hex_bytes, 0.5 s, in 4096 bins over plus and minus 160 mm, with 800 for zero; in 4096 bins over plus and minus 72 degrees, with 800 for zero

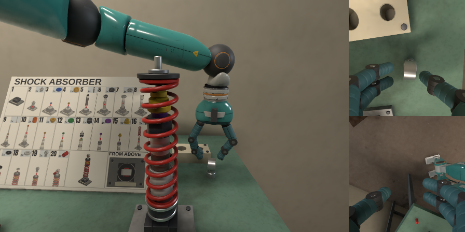R 364 -16 -160, 0 100 -1, -87 0 -49, 46, tips 0 -32 145, 12 31 146, -12 31 147. L 97 221 385, -1 100 0, 98 1 -22, 36, tips 0 27 145, 12 -27 146, -12 -27 146. Base. Head 46 17. Camera 291, 0 29 96, 100 0 0

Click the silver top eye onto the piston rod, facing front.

800800800800800800A128008008008008008008008008007F08189108027FB81DBE380080E80A80080D809800804812800800800800800
